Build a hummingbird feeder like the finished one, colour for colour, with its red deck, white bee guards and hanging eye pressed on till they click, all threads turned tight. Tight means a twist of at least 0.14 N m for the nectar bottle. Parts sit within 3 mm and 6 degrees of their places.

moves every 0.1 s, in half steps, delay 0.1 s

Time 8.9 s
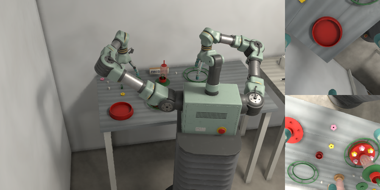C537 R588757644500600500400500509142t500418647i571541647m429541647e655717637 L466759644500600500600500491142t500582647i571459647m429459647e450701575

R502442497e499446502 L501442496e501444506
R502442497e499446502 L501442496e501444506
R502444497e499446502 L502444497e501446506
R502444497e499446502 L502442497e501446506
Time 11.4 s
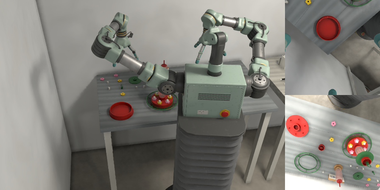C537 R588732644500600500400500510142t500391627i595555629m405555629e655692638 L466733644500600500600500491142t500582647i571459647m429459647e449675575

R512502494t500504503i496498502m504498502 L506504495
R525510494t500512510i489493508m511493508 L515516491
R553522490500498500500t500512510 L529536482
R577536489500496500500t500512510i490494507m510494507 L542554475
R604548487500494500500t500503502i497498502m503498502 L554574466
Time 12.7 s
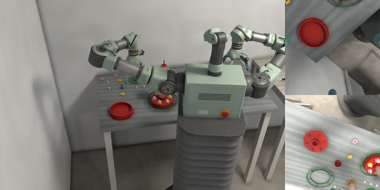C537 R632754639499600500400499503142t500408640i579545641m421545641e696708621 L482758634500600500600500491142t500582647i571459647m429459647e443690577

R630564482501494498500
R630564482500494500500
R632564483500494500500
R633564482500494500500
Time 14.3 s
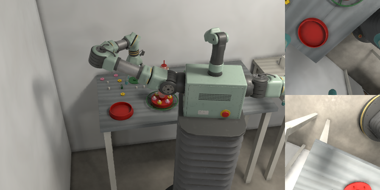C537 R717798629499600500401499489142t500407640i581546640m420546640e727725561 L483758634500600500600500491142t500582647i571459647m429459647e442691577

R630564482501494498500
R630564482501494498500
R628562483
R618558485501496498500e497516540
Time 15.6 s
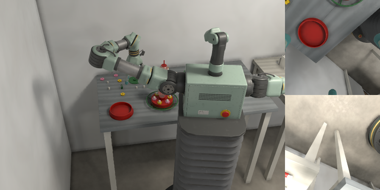C537 R757818625500600500401500483142t500407640i581546640m420546640e725730568 L483758634500600500600500491142t500582647i571459647m429459647e442691577

R498496499 L498496496
R497494498 L496496495
hold
hold
hold
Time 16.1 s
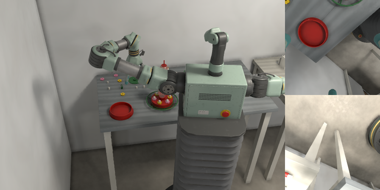C537 R757818625500600500401500483142t500407640i581546640m420546640e725730568 L483758634500600500600500491142t500582647i571459647m429459647e442691577

hold
B500500502
B501500509
B501501518
B502501529
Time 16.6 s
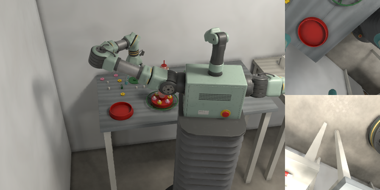C537 R757818626500600500402500482142t500407640i581546640m420546640e725730569 L482758633500600500600500492142t500582647i571459647m429459647e442691576

B503502539
B504502549
B504503557
B504503564
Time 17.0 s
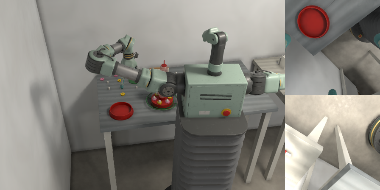C537 R747818645500600500404500472142t500407640i581546640m420546640e722730585 L474758624500600500600500502142t500582647i571459647m429459647e440691563

B504504571
B505504576
B505504581
B506504585
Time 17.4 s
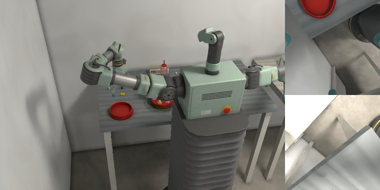C537 R725818677500600500411500454142t500407640i581546640m420546640e711730613 L460758604500600500598500521142t500582647i571459647m429459647e438691537

B506504588
B506504588
B506504587
B506504586
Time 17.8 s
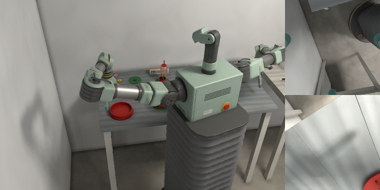C537 R688818710500600500424500434142t500407640i581546640m420546640e690730645 L449758576500600500590500544142t500582647i571459647m429459647e444691506

B506504584
B505504580
B505504574
B504503567
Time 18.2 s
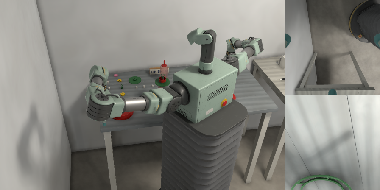C537 R646818733500600500442500419142t500407640i581546640m420546640e663730671 L444758547500600500577500564142t500582647i571459647m429459647e456691477

B504503560
B503502553
B503502544
B502501534
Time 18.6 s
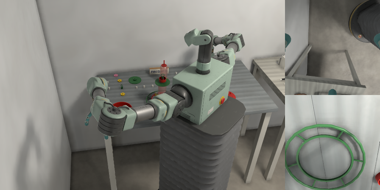C537 R612818743500600500457500410142t500407640i581546640m420546640e640730685 L446758525500600500565500576142t500582647i571459647m429459647e469691458

B502501524
B501501514
hold
hold
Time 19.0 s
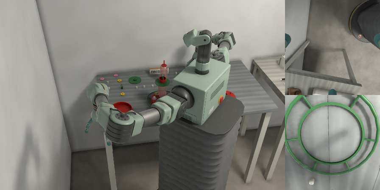C537 R598818746500600500464500407142t500407640i581546640m420546640e629730690 L448758516500600500559500580142t500582647i571459647m429459647e476691451

hold
hold
hold
hold
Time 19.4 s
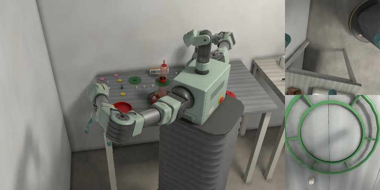C537 R597818746500600500464500407142t500407640i581546640m420546640e629730690 L448758515500600500559500581142t500582647i571459647m429459647e476691451

hold
R506516499
R509538502
R513562503
R512572504
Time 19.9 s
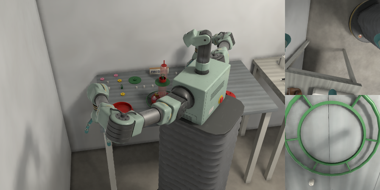C537 R597820746500600500464500407142t500407640i581546640m420546640e628731690 L448758515500600500559500581142t500582647i571459647m429459647e476691451

R510570503
R507558501
R504540498
R502524497
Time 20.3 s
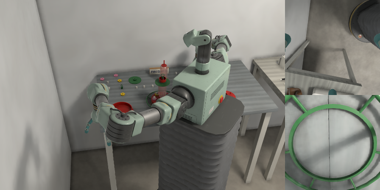C537 R599832747500600500464500407142t500407640i581546640m420546640e623737691 L448758515500600500559500581142t500582647i571459647m429459647e476691451

hold
hold
hold
hold
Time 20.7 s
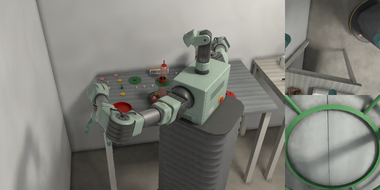C537 R599835747500600500464500407142t500407640i581546640m420546640e622739691 L448758515500600500559500581142t500582647i571459647m429459647e476691451

Rt500494497i502502499m498502499
hold
Rt500494497i502502499
Rt500497498i502501499m498501499
Rt500498498i502501498m498501498
Rt500498498i502501498
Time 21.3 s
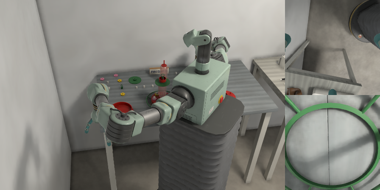C537 R599835747500600500464500407142t500400637i583548639m417548639e622739691 L448758515500600500559500581142t500582647i571459647m429459647e476691451

Ri503501498m498501498
Ri502501499m499500499
Ri501500500m500500501
Ri501501500m501499501
Ri501502499
Ri502503498m499500500
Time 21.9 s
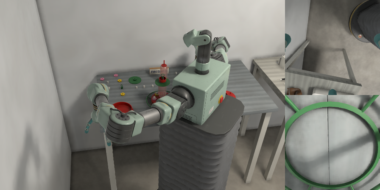C537 R599835747500600500464500407142t500399635i584548639m418547639e622739691 L448758515500600500559500581142t500582647i571459647m429459647e476691451

hold
hold
R501492498
R501488498
R501482498
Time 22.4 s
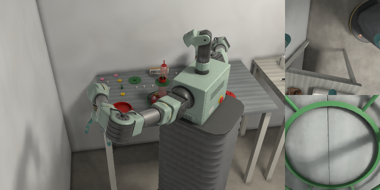C537 R599835747500600500464500407142t500399635i584549638m417547640e622739691 L448758515500600500559500581142t500582647i571459647m429459647e476691451

R500474497
R493450492
R483426487
R465404473
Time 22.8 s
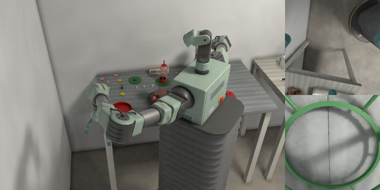C537 R599830747500600500464500407142t500399635i584549638m417547640e623737691 L448758515500600500559500581142t500582647i571459647m429459647e476691451

R448394462
R430392450
R418394446
R409396444
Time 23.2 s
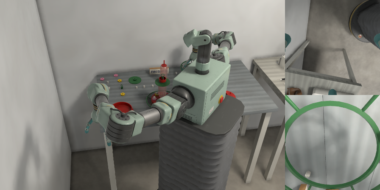C537 R590814741500600501464500407142t500399635i584549638m417547640e630729689 L448758515500600500559500581142t500582647i571459647m429459647e476691451

R406398445
R404400448
R402404447
R396412447
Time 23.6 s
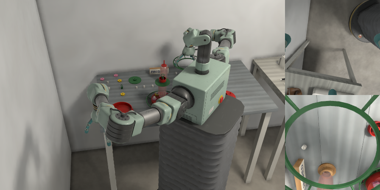C537 R577800733500600501464501407142t500399635i584549638m417547640e630725689 L448758515500600500559500581142t500582647i571459647m429459647e476691451

R390424445e436480524
R382442444500502500500e422482526
R376458442e412486525
R371474441e400492524
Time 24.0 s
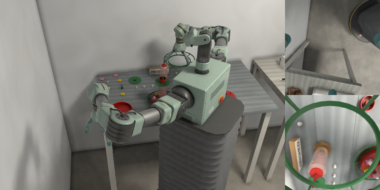C537 R556786724500600501463501407142t500399635i584549638m417547640e622722693 L448758515500600500559500581142t500582647i571459647m429459647e476690451

R370484439e391498519
R368490438e385498515
R368494438499500502500
R368494435
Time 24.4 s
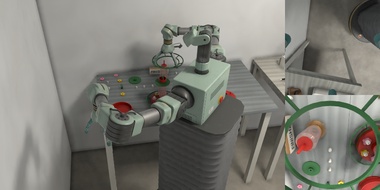C537 R535784714501600501463501407142t500399635i584549638m417547640e605721696 L447758515500600500559500581142t500582647i571459647m429459647e476691451

R369496434
R372500431
R376506429
R378514426
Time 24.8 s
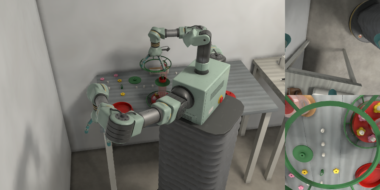C537 R513784704500600500463500407142t500399635i584549638m417547640e586722696 L447758515500600500559500581142t500582647i571459647m429459647e476691451

R383522422
R386532419
R391540415
R398548413
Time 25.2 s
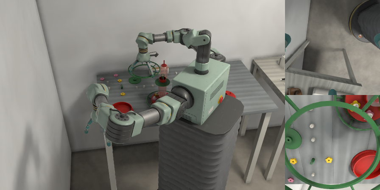C537 R494788691500600500463500407142t500399635i584549638m417547640e567724692 L447758515500600500559500581142t500582647i571459647m429459647e476691451

R405554411
R413562407
R418568403
R425572401
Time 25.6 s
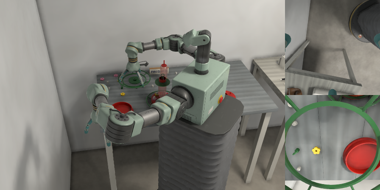C537 R477797676500600500463500407142t500399635i584549638m417547640e549730684 L447758515500600500559500581142t500582647i571459647m429459647e476691451

R429572399
R435572394
R441572393500502500500
R451566396
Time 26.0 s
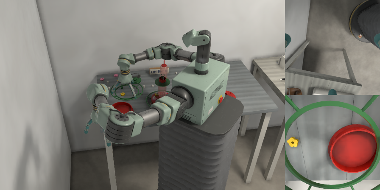C537 R465810660500600500463500407142t500399635i584549638m417547640e536739673 L447758515500600500559500581142t500582647i571459647m429459647e476691451

R460558408
R472542428500500503500
R482530451
R492514474
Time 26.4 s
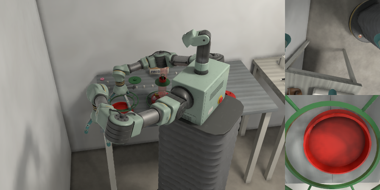C537 R458819645501600500462500407142t500399635i584549638m417547640e527746661 L447758515500600500559500581142t500582647i571459647m429459647e476691451

hold
hold
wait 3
R504496501
R506496502
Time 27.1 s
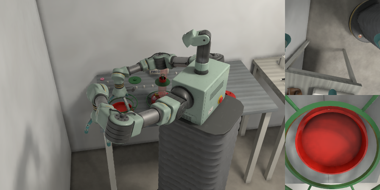C537 R457821643500600500462500407142t500399635i584549638m417547640e525747659 L447758515500600500559500581142t500582647i571459647m429459647e476691451

R508496503
hold
hold
hold
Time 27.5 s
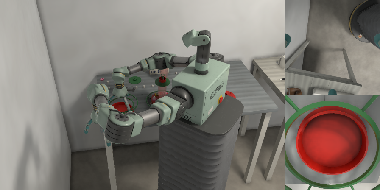C537 R458821643500600500462500407142t500399635i584549638m417547640e526747659 L447758515500600500559500581142t500582647i571459647m429459647e476691451

hold
R500512497
R498524496
R496536495
R498534496
R498528496500500500500
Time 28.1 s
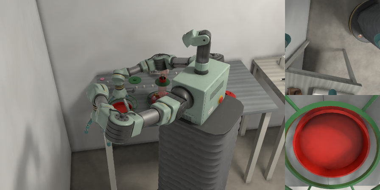C537 R457823643500600500462500407142t500399635i584549638m417547640e525749657 L447758515500600500559500581142t500582647i571459647m429459647e476691451

R501520498
R502516501
R503516500
R503526500
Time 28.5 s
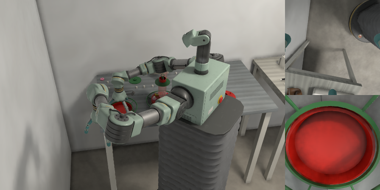C537 R456828643500600500462500407142t500399635i584549638m417547640e524752655 L447758515500600500559500581142t500582647i571459647m429459647e476691451

R503532500
R506528499
R504514501
hold
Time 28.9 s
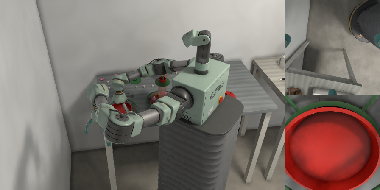C537 R456833642500600500462500407142t500399635i584549638m417547640e524755653 L447758515500600500559500581142t500582647i571459647m429459647e476691451

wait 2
R504498501i501500500m498501499
R506498502t500499500i500500499m500500499
hold
R506496505
R506496505m499501500
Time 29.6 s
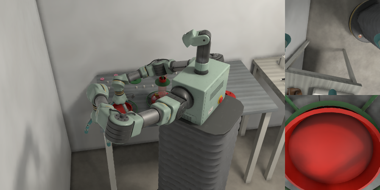C537 R457834643500600500462500407142t500398635i584549638m418547639e524755653 L447758515500600500559500581142t500582647i571459647m429459647e476691451

R506496505t500500499i501501500
Ri502501500
R504494501
R504482501
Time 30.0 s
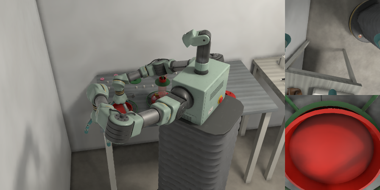C537 R457834643500600500462500407142t500399635i584549638m417548639e525755653 L447758515500600500559500581142t500582647i571459647m429459647e476691451

R504464501i501501499
R504440501
R503428500
R504440498t500498499
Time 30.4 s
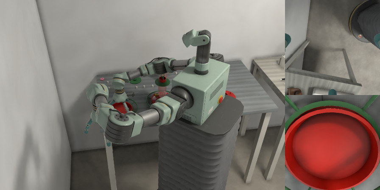C537 R457830644500600500462500407142t500399635i585549638m417548639e525753655 L447758515500600500559500581142t500582647i571459647m429459647e476691451

hold
R504486498
Rm499500499
Ri501501499
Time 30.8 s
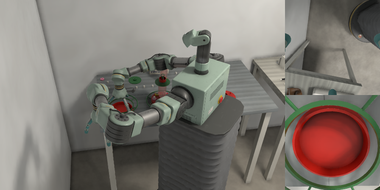C537 R457823643500600500462500407142t500398635i585550638m417548640e525749658 L447758515500600500559500581142t500582647i571459647m429459647e476691451

hold
R503500500i501501498
R503508500
R501518498
R501526498m499501499
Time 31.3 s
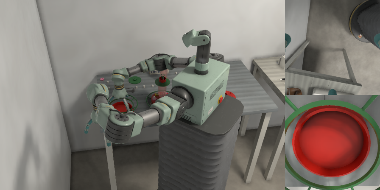C537 R457824643500600500462500407142t500398634i584549637m417547639e525749658 L447758515500600500559500581142t500582647i571459647m429459647e476691451

R500528497i502501499
R501524498t500500499m498501499
R503518500
R504514501502500501500i502501499
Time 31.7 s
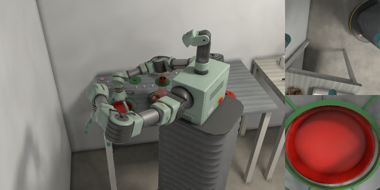C537 R456828643500600500462500407142t500399635i585550637m417548639e524751655 L447758515500600500559500581142t500582647i571459647m429459647e476691451

R504520501t500506504i498498502m501500500
R504530501t500504502i494496504m506497502
R503532500t500506504i490494506m508496504
R503522500m507497503
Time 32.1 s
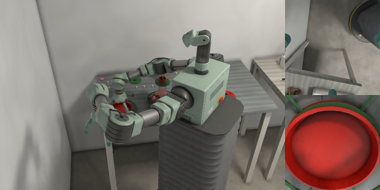C537 R457833643500600501462501407142t500403637i582548639m420546640e524753654 L447758515500600500559500581142t500582647i571459647m429459647e476691451

Ri495497503m504498502
Rt500499499i503501498m497502498
Rt500501501i505503497m495503497
Ri505503497m495503497
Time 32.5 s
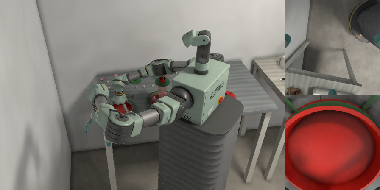C537 R456835643500600501462501407142t500405638i578545641m423545641e524755652 L447758515500600500559500581142t500582647i571459647m429459647e476691451

Rt500500501m496502498
Rm498501499
R506498502
R508496503
R509496505
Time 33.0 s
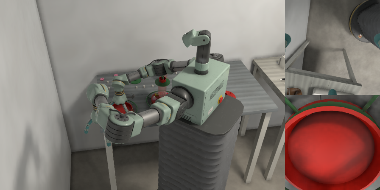C537 R457835643500600501462501407142t500405639i582547639m418547639e524755652 L447758515500600500559500581142t500582647i571459647m429459647e476691451

R509496505
hold
R507498501
R506498499
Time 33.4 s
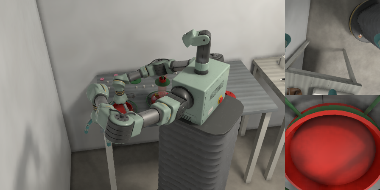C537 R457835644500600501462501407142t500405639i582547639m418547639e525755654 L447758515500600500559500581142t500582647i571459647m429459647e476691451

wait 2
R502494501
R502490501
R502478501
R503464500
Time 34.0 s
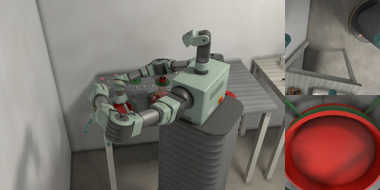C537 R457834644500600501462501407142t500405639i582547639m418547639e525755654 L447758515500600500559500581142t500582647i571459647m429459647e476691451

R503444500
R503430500
R504442501
R504464501498500499500
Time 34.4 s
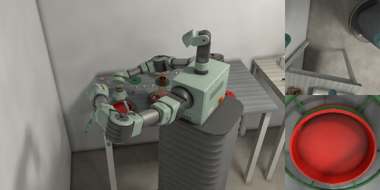C537 R457826644500600501462501407142t500405639i582547639m418547639e525751657 L447758515500600500559500581142t500582647i571459647m429459647e476691451

hold
hold
hold
hold
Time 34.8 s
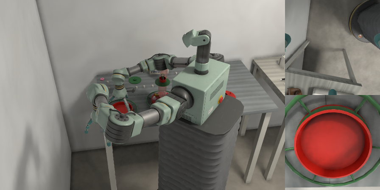C537 R457824644500600500462500407142t500405639i582547639m418547639e525749658 L447758515500600500559500581142t500582647i571459647m429459647e476691451

Rt500502501i498499501m501499501
Rt500506504i495497504m505497504
Rt500510506i491495506m509495506
Rt500511506i491494506m510495506
Ri493496505m507496505
hold
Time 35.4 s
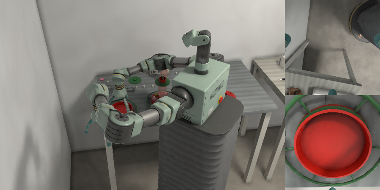C537 R457823644500600500462500407142t500414644i575543644m425543644e525749658 L447758515500600500559500581142t500582647i571459647m429459647e476691451

hold
hold
R512492504t500504500i496497500m504497500
R524484508t500512501i489494500m511494500
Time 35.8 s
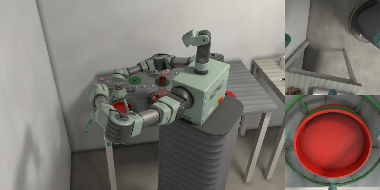C537 R457824644500600500462500407142t500418646i571541647m429541647e525749658 L447758515500600500559500581142t500582647i571459647m429459647e476691451

R547468518
R568452527500502500500t500510500i491495499m509495499
R589438536t500506499i491495499m509495499
R604428543500502500500t500505500i491494500m509494500
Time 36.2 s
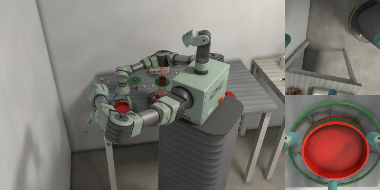C537 R464819647500600500462500408121t500431647i559534647m441534647e530747665 L447758515500600500559500581142t500582647i571459647m429459647e476691451

R611422546t500505500i490494500m510494500
R613422547500502500500t500507500i489494500m511494500
R613420547t500508500i490494500m510494500
R613422547t500508500i490494500m510494500
